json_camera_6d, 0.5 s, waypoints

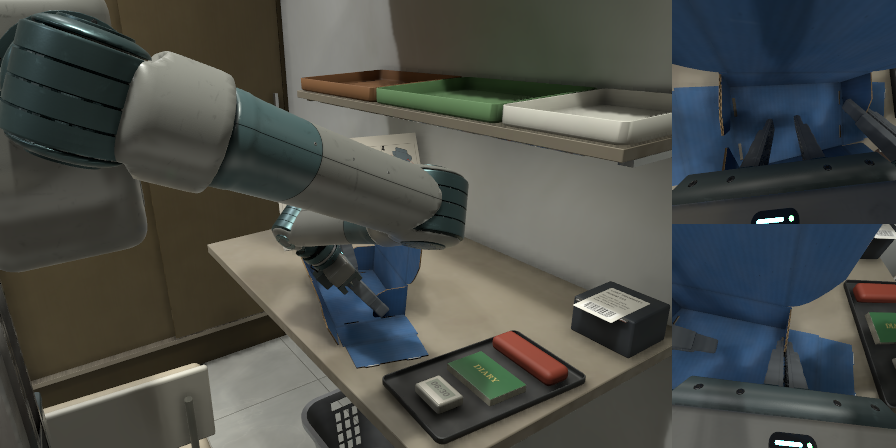R 90 171 1096, 63 64 43, 28 32 -90, 3. L 38 131 1229, 27 96 7, 26 0 -97, 38. Base. Camera 581, -5 -93 -35
{"right": {"position": [0.090, 0.171, 1.096], "rotation": [0.721, -0.693, -0.020, 0.285, 0.323, -0.903], "gripper": 0.003}, "left": {"position": [0.038, 0.131, 1.229], "rotation": [0.929, -0.274, 0.249, 0.258, -0.003, -0.966], "gripper": 0.038}, "base": [0.000, 0.000, 0.000]}

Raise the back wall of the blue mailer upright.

{"right": {"position": [0.088, 0.176, 1.100], "rotation": [0.723, -0.690, -0.010, 0.298, 0.325, -0.898], "gripper": 0.006}, "left": {"position": [0.038, 0.133, 1.231], "rotation": [0.923, -0.308, 0.231, 0.244, 0.001, -0.970], "gripper": 0.038}, "base": [0.000, 0.000, -0.001]}
